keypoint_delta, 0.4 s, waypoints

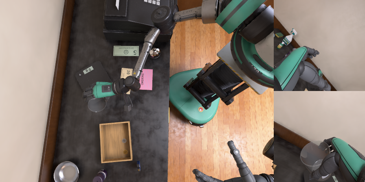R -213 834 113, -50 84 -20, -86 -51 1, 81, tips 15 -6 125, 21 89 126, 4 91 126, -12 87 122, -28 84 109. L 203 488 -95, -63 5 77, 77 -1 63, 96, tips 15 12 123, 21 -106 124, 4 -106 125, -13 -107 122, -28 -104 102. Camera 1005, -1 98 18, 100 1 0

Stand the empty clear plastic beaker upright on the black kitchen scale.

R469525599514459411531510459t500515503i499487500m500489498r500498500l500500500 L500500500
